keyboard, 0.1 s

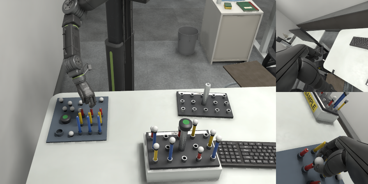R -220 869 947, 0 100 0, 62 0 -79, 14, tips 13 27 104, 20 54 105, 5 53 105, -9 34 48, -18 35 43. L 464 343 1149, 0 100 0, -89 0 46, 81, tips 13 10 103, 18 -89 104, 3 -90 105, -11 -90 102, -24 -88 86. Base. Camera 957, 0 64 76, 100 -1 0

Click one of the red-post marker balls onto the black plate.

R> a2 f1 x14
